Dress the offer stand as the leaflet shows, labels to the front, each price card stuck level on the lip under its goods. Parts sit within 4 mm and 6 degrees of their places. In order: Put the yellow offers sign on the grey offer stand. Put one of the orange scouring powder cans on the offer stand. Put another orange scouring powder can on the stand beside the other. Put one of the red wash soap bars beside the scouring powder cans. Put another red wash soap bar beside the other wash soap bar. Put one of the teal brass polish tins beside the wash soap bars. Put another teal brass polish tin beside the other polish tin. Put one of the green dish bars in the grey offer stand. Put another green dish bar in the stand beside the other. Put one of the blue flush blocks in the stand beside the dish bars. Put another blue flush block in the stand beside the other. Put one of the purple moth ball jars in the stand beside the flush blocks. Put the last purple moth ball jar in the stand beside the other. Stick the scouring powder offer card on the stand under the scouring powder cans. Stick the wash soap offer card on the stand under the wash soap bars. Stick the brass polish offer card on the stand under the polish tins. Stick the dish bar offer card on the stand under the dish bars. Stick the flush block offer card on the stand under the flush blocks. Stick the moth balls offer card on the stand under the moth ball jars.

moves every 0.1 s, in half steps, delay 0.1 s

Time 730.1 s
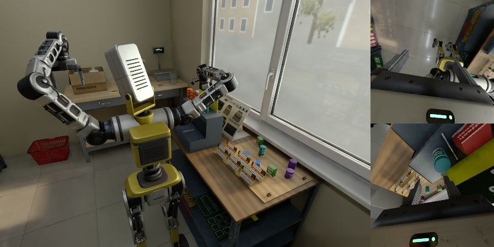C528 R542627570524597497510500599056e558576505 L357575486500600500591500542110e363555423

B439500499
B439500500
B444500500
R500500500 B451500500
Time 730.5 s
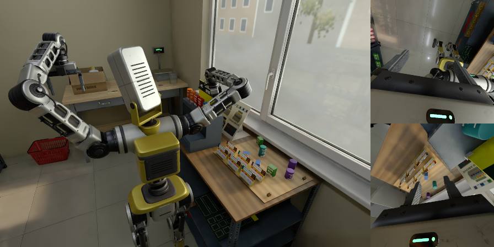C528 R553627545524597497511500599056e569576481 L368575462500600500591500542110e374555399

B462500500
B474500500
B488500500
hold
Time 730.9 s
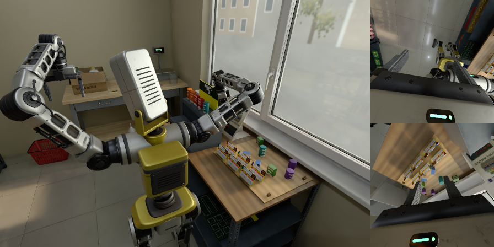C528 R561627529524597498511500599056e577576465 L376575446500600501591500542110e382555383

hold
hold
hold
hold
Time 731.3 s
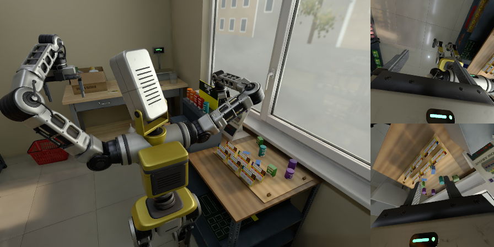C528 R561627529524597497511500599056e577576464 L375575446500600500591500542110e382555383

hold
R509508500500514500512
R520516499501530502500
R530526498504552503500
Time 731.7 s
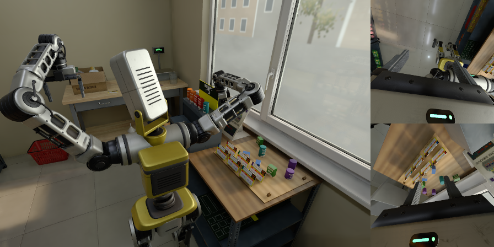C528 R562628529524597496514500599068e577576464 L375575446500600500591500542110e382555383

R539534498504570503500
R546538498504578503500
R548540498504580503500
R547540499504580504500
